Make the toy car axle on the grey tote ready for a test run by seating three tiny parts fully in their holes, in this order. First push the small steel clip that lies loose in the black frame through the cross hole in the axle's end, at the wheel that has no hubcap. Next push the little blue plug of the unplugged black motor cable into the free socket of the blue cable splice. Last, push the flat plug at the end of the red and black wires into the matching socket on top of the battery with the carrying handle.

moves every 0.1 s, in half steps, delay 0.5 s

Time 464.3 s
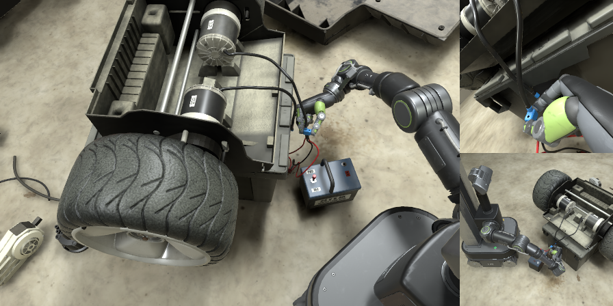C562 R537723381484521404403512519009t516531613i519562612m507550562r487548555l474546551e591672360

R496504504
R495504507
R496504509
R496504509
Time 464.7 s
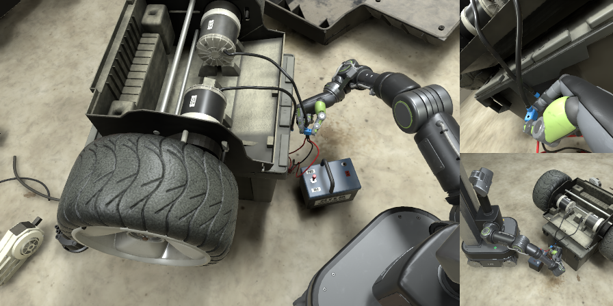C562 R537723381484521404403512519009t516531613i519562612m507550562r487548555l474546551e591672360

R496506509
R496506509
R496504509
R496504509
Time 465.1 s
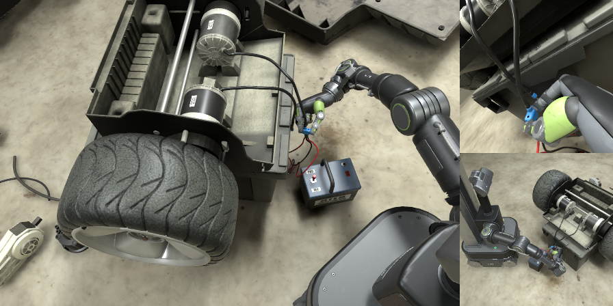C562 R536724382484521404403512519009t516531613i519562612m507550562r487548555l474546551e591675360

R496504506
hold
hold
R500498500t505519493
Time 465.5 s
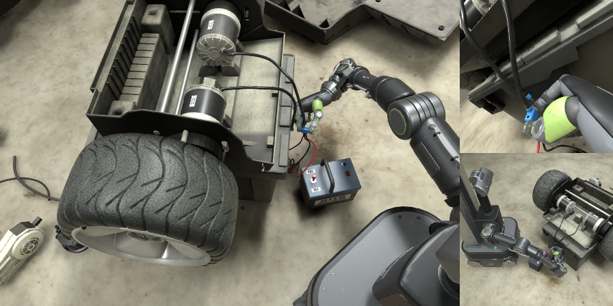C562 R535725384484521404403512519009t516531613i519562612m507550562r487548555l474546551e590680360

Rt502509498i501491498
Rt499500500i500501500
Rt499499500
Rt500499499i500502500
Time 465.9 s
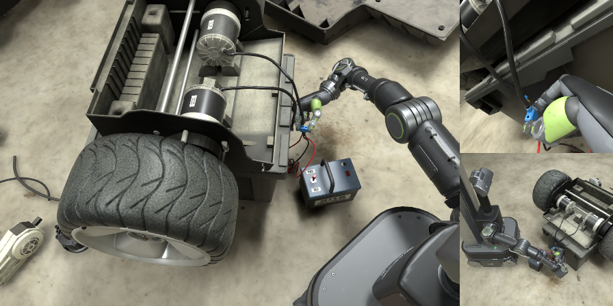C562 R535726385484521404403512519009t516531613i519562612m507550562r487548555l474546551e590682360

Rt500499499i499503500
Rt500498500i499505501
Rt500493500i498516501m500499504r500500501l500500502
Rt501490500i498521500m500500505r500499505l500499504
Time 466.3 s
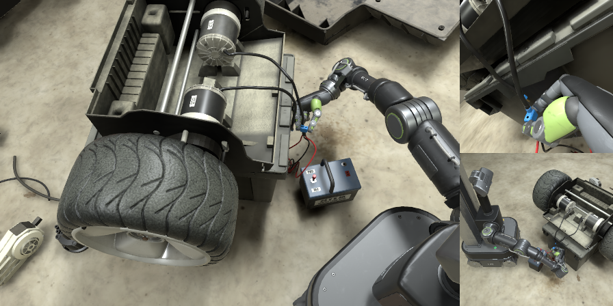C562 R535726385484521404403512519012t516528613i519562612m507550562r487548555l474546551e590683360

Rt500493500i498514500m500500505r500499504l500499503
Rt500499500i499506500m500500505r501498504l500499504
Rt500503500m500500502r501498503l500499503
Ri500501500m500500502r500499503
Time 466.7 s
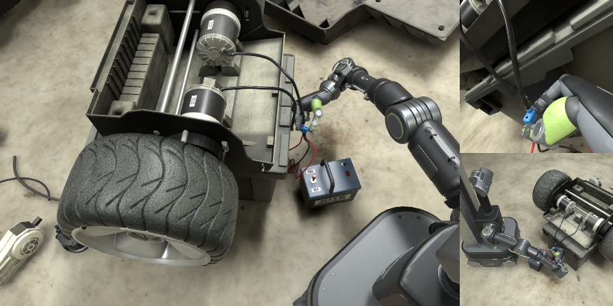C562 R535726385484521404403512519015t516526613i519564613m507550562r487548555l474546551e590683360

Rm500500502r500501503l500500502
Rl500500501
hold
hold
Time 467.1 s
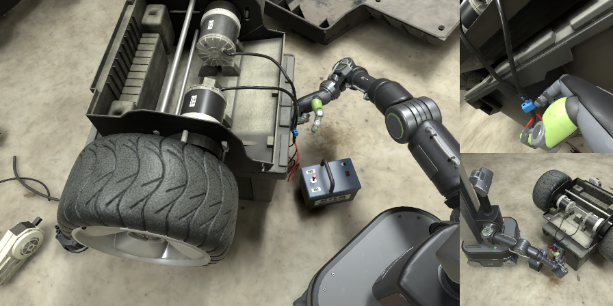C562 R535726385484521404403512519028t516520613i517578613m507550569r488545560l474544556e590683360

hold
R500498500500508500500
R501498502502516499500
R503496501502526499500
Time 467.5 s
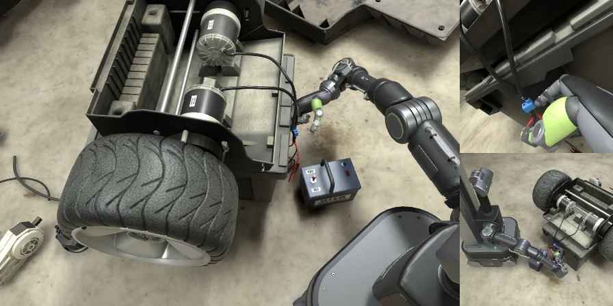C562 R535726385484521404403512519026t516521613i517579613m507550570r488546563l474544558e590683360

R503496501504532498500
R503496501504534498500
R503496501504534498500
R504496500501534497500
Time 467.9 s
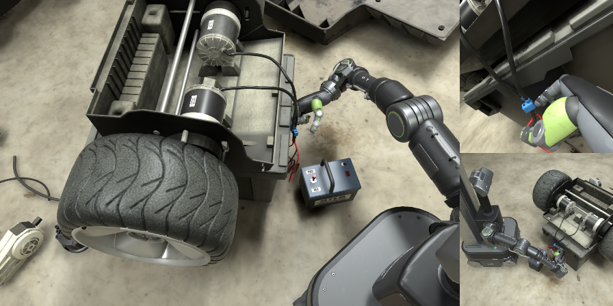C562 R535726385479521405404512524026t516522613i517579613m507550570r488546563l474544558e591679361

R504494500500536496500
R507494501499536494500e532450488
R507494501496534493500
R506494499496534493500
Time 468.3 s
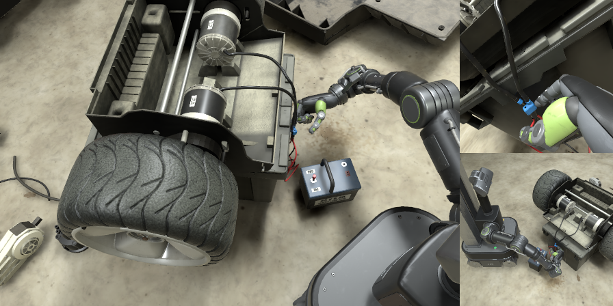C562 R535725386459523412412512545026t516522613i517579613m507550570r488546563l474544558e595665360

R506492499497534495500
R506492499499534494500
R506492499496534493500
R507490496494532492500
